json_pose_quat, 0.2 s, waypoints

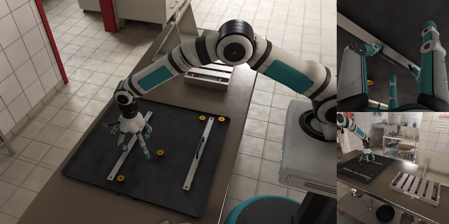R 706 111 34, 0 0 -100, -31 -95 0, 83, tips 0 -55 146, 96 -31 142, 32 48 147, -21 29 144, -98 -32 141. Base. Camera 273 784 933, 28 -67 -69, -94 -35 -4
{"arm": {"position": [0.706, 0.111, 0.034], "rotation": [0.001, 0.988, -0.156, -0.001], "gripper": 0.083, "thumb": [0.000, -0.055, 0.146], "index": [0.096, -0.031, 0.142], "middle": [0.032, 0.048, 0.147], "ring": [-0.021, 0.029, 0.144], "little": [-0.098, -0.032, 0.141]}, "base": [0.000, 0.000, 0.000]}

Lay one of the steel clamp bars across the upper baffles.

{"arm": {"position": [0.705, 0.107, 0.061], "rotation": [0.000, 0.988, -0.156, 0.000], "gripper": 0.069, "thumb": [0.000, -0.041, 0.144], "middle": [0.024, 0.030, 0.144], "little": [-0.100, -0.033, 0.140]}}
